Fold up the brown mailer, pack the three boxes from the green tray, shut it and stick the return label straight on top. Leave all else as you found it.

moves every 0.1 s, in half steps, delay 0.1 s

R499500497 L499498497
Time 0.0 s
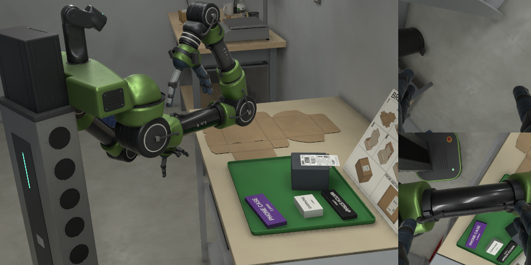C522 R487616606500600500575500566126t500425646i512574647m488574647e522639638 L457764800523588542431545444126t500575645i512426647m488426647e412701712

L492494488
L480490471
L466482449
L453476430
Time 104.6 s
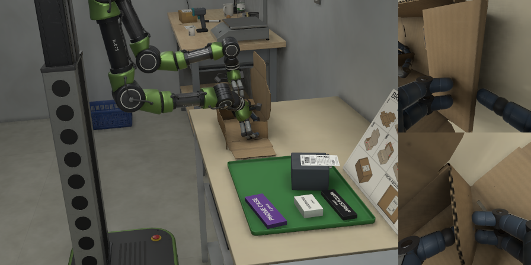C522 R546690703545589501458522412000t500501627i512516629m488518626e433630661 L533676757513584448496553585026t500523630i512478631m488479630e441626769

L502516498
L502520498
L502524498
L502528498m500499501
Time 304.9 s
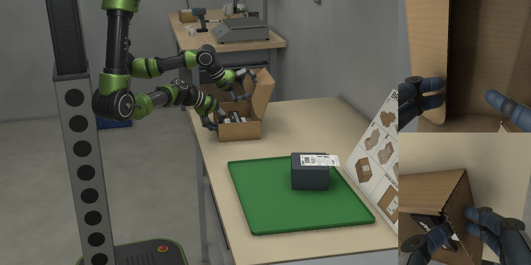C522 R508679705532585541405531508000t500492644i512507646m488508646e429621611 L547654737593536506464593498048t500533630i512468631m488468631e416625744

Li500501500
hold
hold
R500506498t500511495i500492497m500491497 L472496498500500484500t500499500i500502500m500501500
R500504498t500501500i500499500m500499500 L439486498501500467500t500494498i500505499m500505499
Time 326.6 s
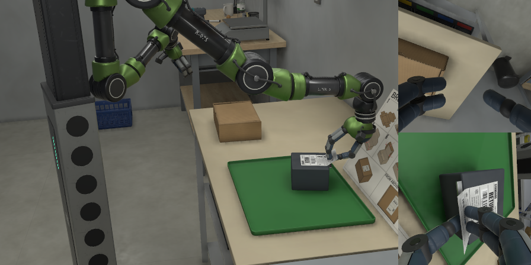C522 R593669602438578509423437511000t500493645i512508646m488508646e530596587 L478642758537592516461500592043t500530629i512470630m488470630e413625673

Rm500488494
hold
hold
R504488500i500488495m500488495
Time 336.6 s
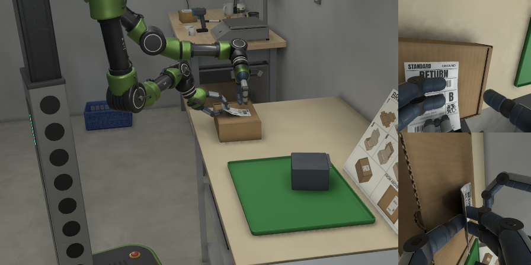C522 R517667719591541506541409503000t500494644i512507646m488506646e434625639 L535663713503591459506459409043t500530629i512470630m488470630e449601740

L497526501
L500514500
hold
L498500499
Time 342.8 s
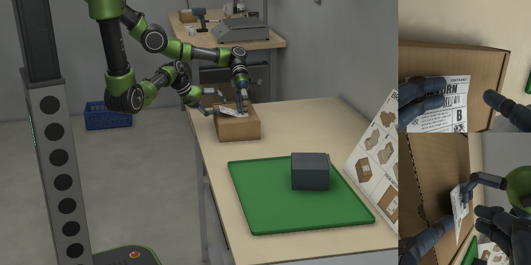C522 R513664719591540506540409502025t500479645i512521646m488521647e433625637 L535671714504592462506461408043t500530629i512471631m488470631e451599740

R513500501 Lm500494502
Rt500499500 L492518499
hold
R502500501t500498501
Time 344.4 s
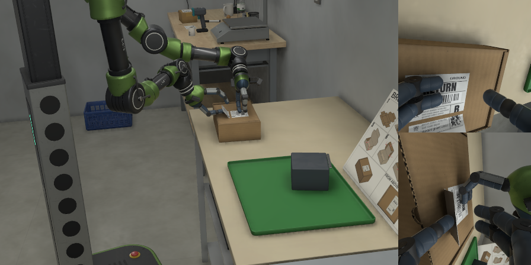C522 R515664719591541506541409503027t500477645i512521646m488521647e434625638 L535670714502592461506461408048t500530629i512465633m488466633e450600740

R506496502 Li500506498m500504498
R507498503 Li500508497m500504498
Rt500500501
Li500504499
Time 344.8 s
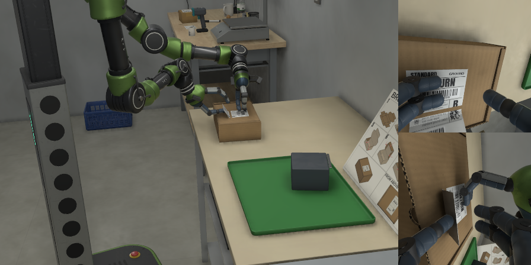C522 R516664719591541506541409503027t500476646i512521646m488521647e434625639 L534669714501592460506460409046t500530629i512466632m488469631e450599740

R500500500t500500499 Lm500501500
Rt500501499
Rt500501499
hold
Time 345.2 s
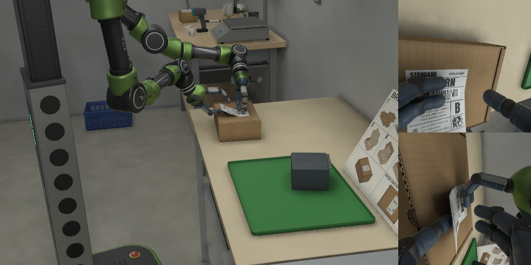C522 R516664720591541506541409503027t500477646i512521646m488521647e434625639 L534669714501592460506460409043t500530629i512470631m488470631e450599740

hold
Rt500505500i500496500m500495500 L499490502
L500480504
Rt500505500i500496500m500495500 L503468508501500498500
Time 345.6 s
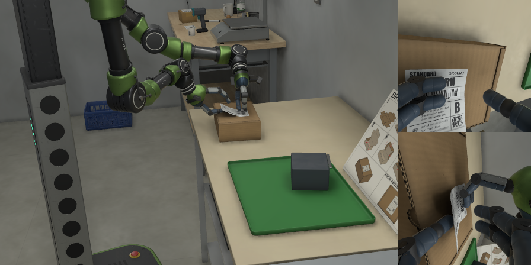C522 R516664720591541506541409503025t500478646i512520646m488520647e434625639 L534668714501592460506460409043t500530629i512470631m488470631e450599740

Rt500505500i500496500m500495500 L502462510
Rt500505500i500496500m500495500 L504456510499498497500
Rt500505500i500496500m500495500 L506456511
Rt500505500i500496500m500495500 L505462509
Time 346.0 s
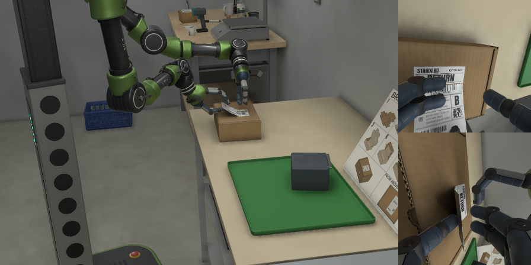C522 R516664720591541506541409503013t500485646i512515646m488514647e434625639 L535662716502592460506460409043t500530629i512470631m488470631e449601741

R498498499t500505500i500496500m500495500 L504472506
R503494499t500505500i500496500m500495500 L501484503
R504490500t500505500i500496500m500495500 L499492502
R509486499t500504500i500496500m500496500
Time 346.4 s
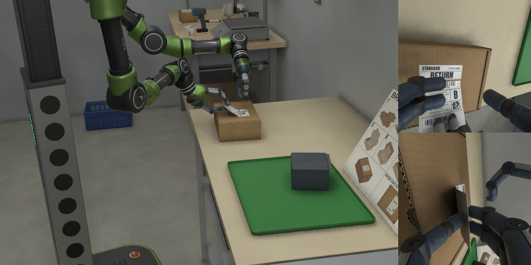C522 R517664720591541506541409503002t500491646i512511646m488508647e434625639 L536657717503591459507459409043t500530629i512470631m488470631e449600741

R513482501i500496500m500499499
R515480500t500501499i500495500
R515480500t500507496i500497498m500493497
R511484500t500513493i500493496m500489495
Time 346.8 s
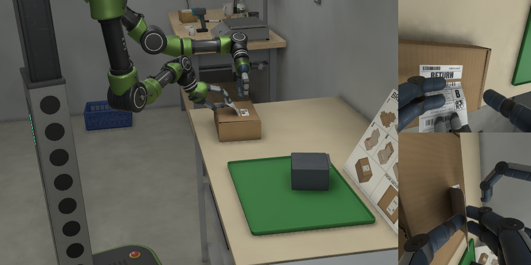C522 R519661720591541506541409503000t500492646i512508647m488508647e435625640 L536657717503591459507459409043t500530629i512470631m488470631e449600741

R506488500t500518491i500490494m500486494
R503492499i500489495
Rt500516492
Rm500486494
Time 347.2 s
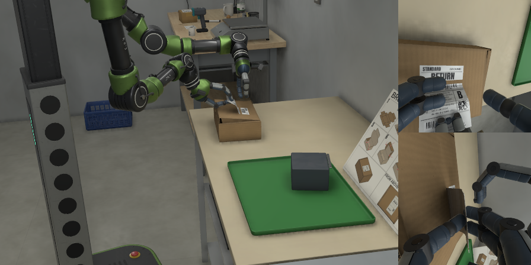C522 R521659720591541506541409503000t500494645i512507646m488506646e436624641 L536657717503591459507459409043t500530629i512470631m488470631e449600741

hold
hold
R494502498 L493504495
R490508498 L489512491
R484514496 L485520485
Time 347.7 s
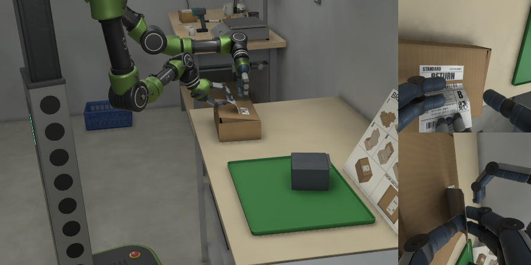C522 R521659720591541506541409503000t500494645i512507646m488506647e436624641 L536657717503591459507459409043t500530629i512470631m488470631e449601741

R481518494 L482526481501502498500
R481522494 L482532481
R483524495 L485534485
R484524496 L490538492
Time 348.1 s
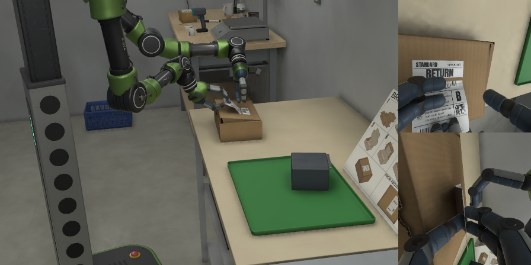C522 R518662719591541506540409503000t500494645i512507646m488506647e435625640 L534661714503591460506460409043t500530629i512470631m488470631e447603740

R484524496 L493538495
R486520498 L496532498
R487514499 L498522499500500500500
R492508499 L498510499
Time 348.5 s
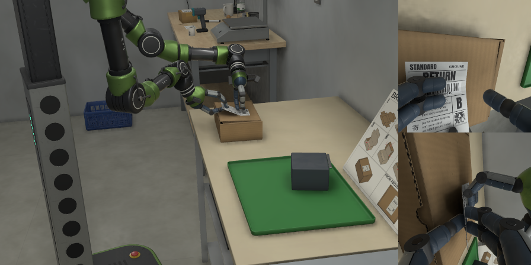C522 R516666719591541506541409503000t500494645i512507646m488506647e434625638 L533668713503591460505460409043t500530629i512470631m488470631e447603740

hold
hold
hold
L498500499m500499500
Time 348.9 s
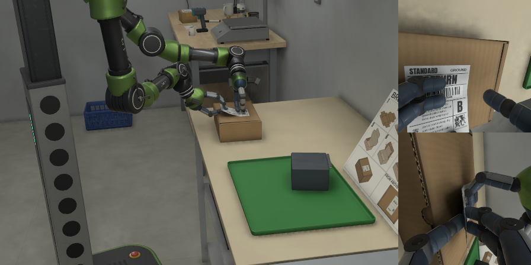C522 R515667719591541506541409503000t500494645i512507646m488506647e434625638 L533670713503591460505460409043t500530629i512470631m488471630e448602740

L498506499
L498510499
L496514498
L496516498m500498501
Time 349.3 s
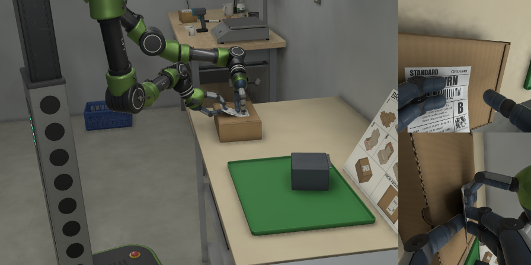C522 R515667719591541506541409503000t500494645i512507646m488506647e434625638 L533671713503592460506460409042t500530629i512470631m488471630e448601740

L496516498
L494518498i500499500
L493520497m500497502
L491520496m500496503
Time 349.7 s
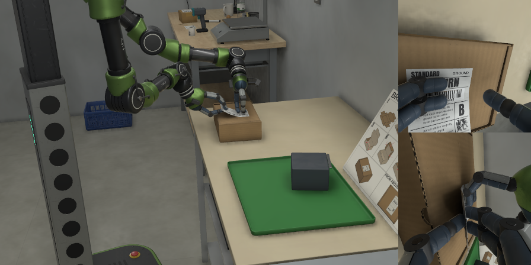C522 R515667719591541506541409503000t500494645i512507646m488506647e434625638 L533671714503592461506461408041t500530629i512472630m488473629e449601740

L491520496i500497501m500495503
L489522495
Li500496502m500494503
L486520496m500494504
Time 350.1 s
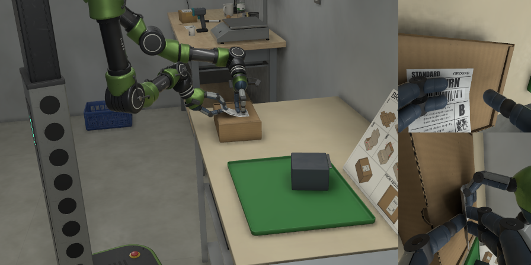C522 R515667719591541506541409503000t500494645i512507646m488506647e434625638 L533672714503593462506462408041t500530629i512472630m488473629e449601740

L486522496m500493504
Li500495502
Rt500514493i500489495 Lm500492504
Li500495503m500491505
Li500494503
Lm500490505
Lm500490505
Rt500511495i500491496m500490496
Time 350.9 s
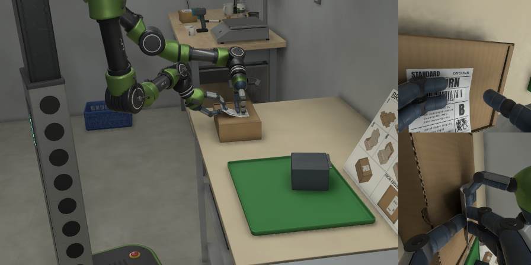C522 R515667719591541506541409503000t500494645i512507646m488506647e434625638 L533671714503593463505463407041t500530629i512472630m488473629e448601739

R498496499t500504499i500497499m500496499 Li500493502m500489505
R498494499t500499500i500501500m500501500 Lm500489506
R498492499t500498500i500502500m500502500 Li500493503m500488506
R498490499t500497499i500504500m500504500
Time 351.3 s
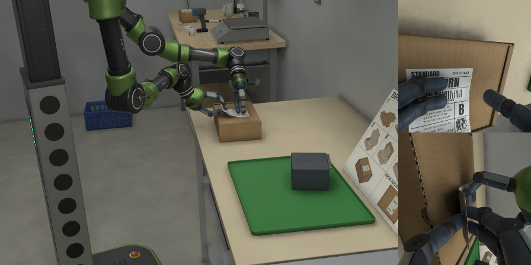C522 R515667719591541506541409503000t500492646i512507646m488506647e434625638 L533671714503593463505462408041t500530629i512472630m488472630e448601739

R497488501t500498499i500505500m500505500 Li500493503m500488506
R497488501t500490498i500512500m500512499 Lm500487506
R497490501t500488498m500512500
R496492500t500490498i500508501m500509500 Li500492503
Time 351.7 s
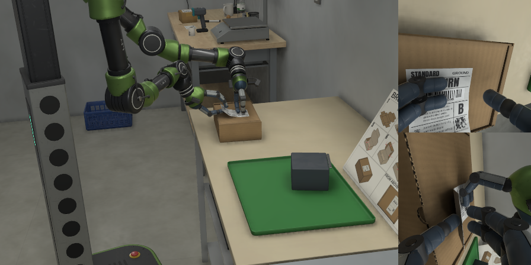C522 R515666719591541506541409502012t500483647i512513646m488512647e434625638 L533671713503593462505462408041t500530629i512471631m488472630e448601739

R492494499t500495498 Lm500486505
R486496498
R481498499t500500499i500501500
R477500499t500502499 Lm500485505
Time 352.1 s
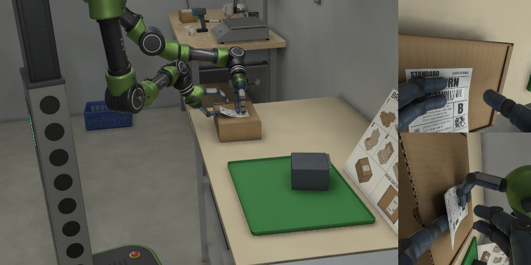C522 R515664719591540506540408502031t500473645i512521647m488521647e434625638 L533671713503593462506462408042t500530629i512471631m488472630e448601739

R472500499t500504499 L488522497
R472500499t500505499
R477498499 L490520498i500491503m500485505
Rt500505498 L490520498m500485505
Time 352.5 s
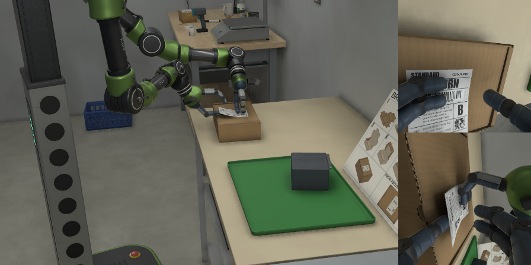C522 R513665719592540506540408502031t500473646i512521647m488521647e433625637 L533671713503593462506462408042t500530629i512471630m488471630e448602739

Rt500506498
Rt500506498
Rt500506498
hold
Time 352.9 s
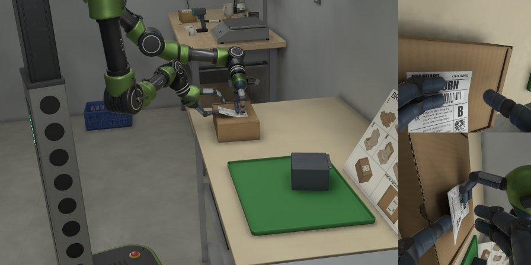C522 R511664719592540506540408502028t500476645i512521647m488521647e433625637 L533671713503592462506462408044t500530629i512470631m488469631e448602739

Li500493503
hold
Lm500488505
hold
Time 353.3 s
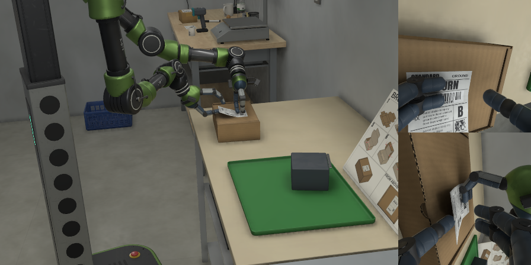C522 R511664719591540506540408502025t500479645i512521647m488521647e433625637 L533671713503592462506462408044t500530629i512470631m488469631e448602739

hold
R500500500t500502500 Li500494503
R506502500 Lm500489504
R511502500t500501500
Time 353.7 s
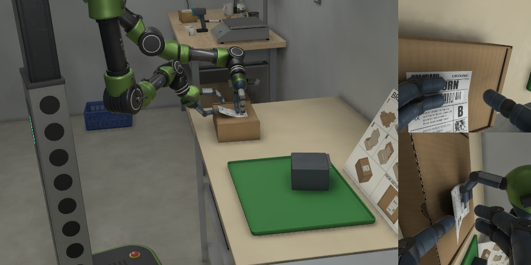C522 R511664718591540506540408503025t500480645i512521647m488521647e433625637 L533671713503592462506462408044t500530629i512470631m488469631e448602739

R513504501
Rt500499500
R506502500t500497501
Rt500495502 Lm500490504
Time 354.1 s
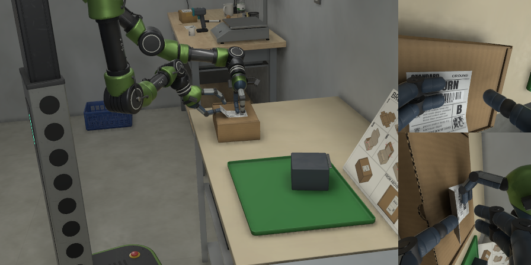C522 R512665719591541506541409503021t500483644i512521647m488521647e433625637 L533671713504592462505462408044t500530629i512470631m488469631e448601740

Rt500494502 L490524498i500495503
Rt500493502
Rt500493502
Rt500493502 Lm500490504
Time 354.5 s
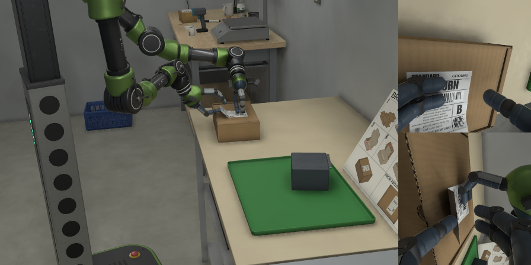C522 R512664719591541506541409503023t500481644i512521647m488521647e433625637 L533671714504592462505462408043t500530629i512470631m488470631e448601740

Rt500493502
Lm500491504
Rt500494502
hold
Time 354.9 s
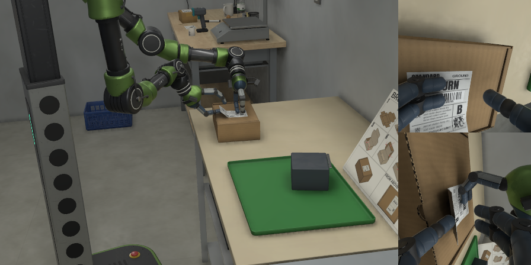C522 R512664719591541506541409503026t500478645i512521647m488521647e433625637 L533671714504592462505462408043t500530629i512470631m488470631e448601740

Rt500495502
R500504500t500497501
R492500499t500502499
R487502499t500503499
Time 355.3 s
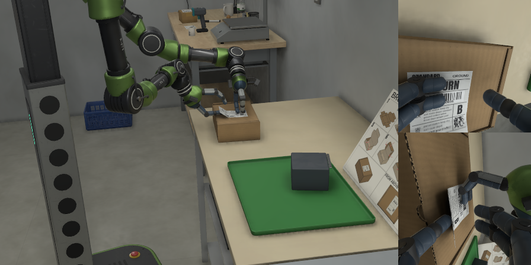C522 R513665719591541506541409503030t500474647i512521647m488521647e433625638 L533671714504592462505462408043t500530629i512470631m488470631e448602740

R486502498t500503499
R486502498
R486500498
R487500499
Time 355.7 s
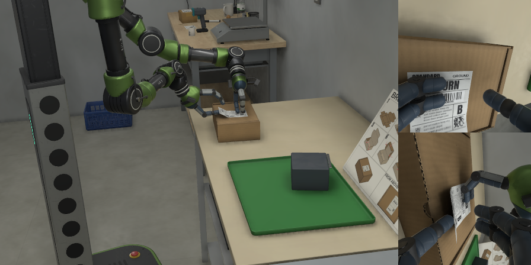C522 R510665718591541506541409503027t500477646i512521647m488521647e433625637 L533671714504593462505462408043t500530629i512470631m488470631e448602740

R487498499
R487498499
R485498500
R489498500 Lm500491503
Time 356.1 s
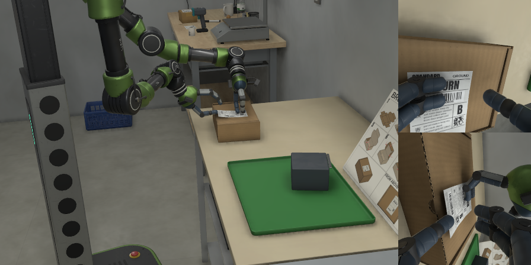C522 R508665718591541506540409503027t500477646i512521647m488521647e432625636 L533671714504593462505462408043t500530629i512470631m488470631e448602740

hold
hold
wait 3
R500502500
hold
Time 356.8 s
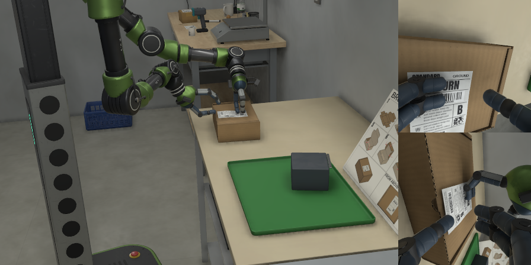C522 R506664718591541506541409503027t500477646i512521647m488521647e432625635 L533671714504593462505462408043t500530629i512471631m488470631e448602740

hold
hold
R486484481
R476466464498498499500 Lm500492503
R495452450490486498500
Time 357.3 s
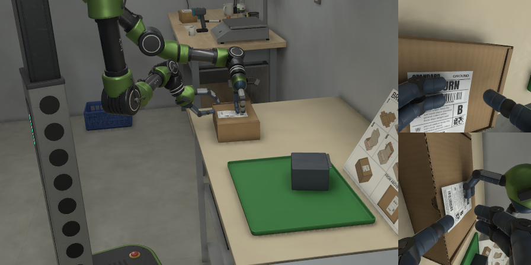C522 R505663717591541506541409503027t500477646i512521647m488521647e431625634 L533671714504593462505462408043t500530629i512471630m488470631e448602739

R531446446481470494500 L491522496
R575446440467452490500 L491516496i500493503
R606446434457440488500 L489510495
R617450417448434489500 L487500495
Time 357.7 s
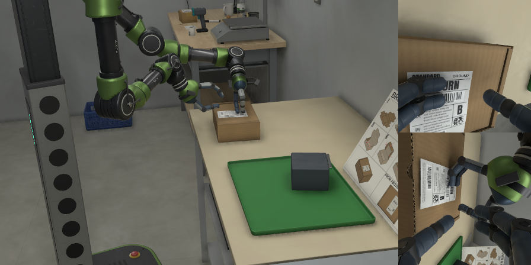C522 R512654707590539520535409523027t500477646i512521647m488521647e428625626 L533671714504593462505462408043t500530629i512470631m488470631e448602740

R613456398441432490500 L481488494494500504500i500494503
R593464376436434493500 L470478494
R574468360433436494500 L459468494i500498501m500497501
R551474348432442497500 L448472494497500501500i500503499m500504499
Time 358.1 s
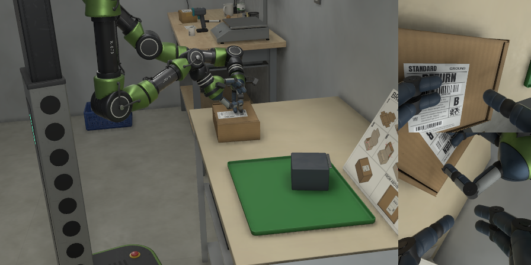C522 R532646689579546541512424564027t500477646i512521647m488521647e424625624 L530669713502592461506460408049t500530629i512465633m488463634e445605739

R532482342432446502500 L440486494i500505497m500506497
R514490339434454507500 L439502496m500506497
R501494338437458510500 L447512497
R486496338440462514500 L464520498
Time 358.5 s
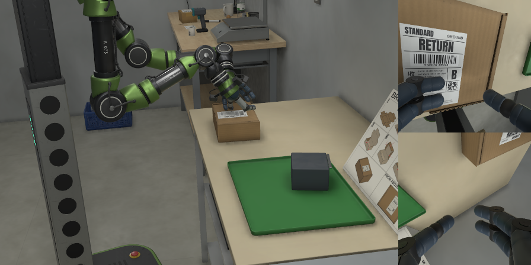C522 R537644661563565543486455588027t500477646i512521647m488521647e421625626 L520667712502592460506460409044t500530629i512469631m488469631e434612738

R475494342441466516500 L481524499i500501500m500501500
R465494346442470519500 L494518500
R460494357446472521500
R460494379455478518500
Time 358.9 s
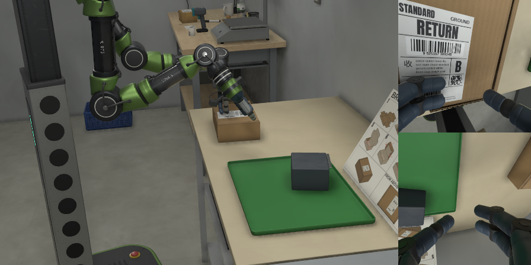C522 R532643633547583528469485594027t500477645i512521647m488521647e420625628 L517670711502591460506460409043t500530629i512470631m488470630e430614737

R466494405468484515500
R478496443481492509500
hold
hold
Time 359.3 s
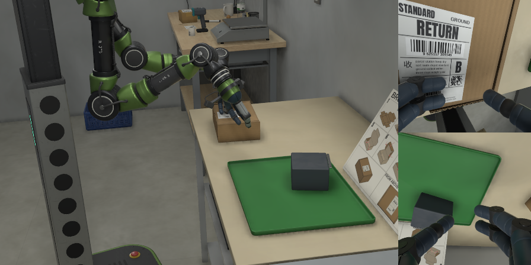C522 R527642617537591517461499592027t500477646i512521647m488521647e420625630 L517670711502591460506460409043t500530629i512470631m488470630e430614737

hold
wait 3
R496498500
hold
R495498502
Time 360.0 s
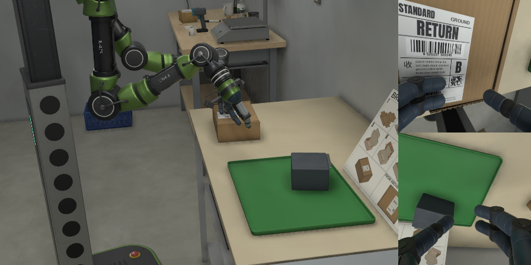C522 R527643617537591516461500592027t500477645i512521647m488521647e420625630 L517670711502591460506460409043t500530629i512470631m488470630e430614737

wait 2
R498498499
hold
L497502501
L497508501
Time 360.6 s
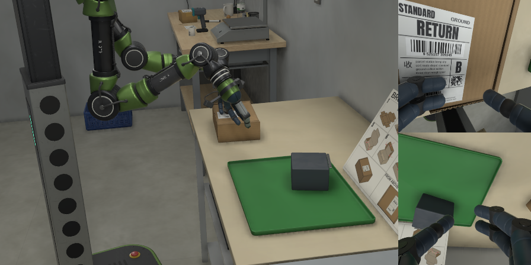C522 R527642617537591516461500592027t500477646i512521647m488521647e420625630 L517670711502591460506460409043t500530629i512470631m488470630e430614737

L497512501
L498512499
L498514499
L498516499
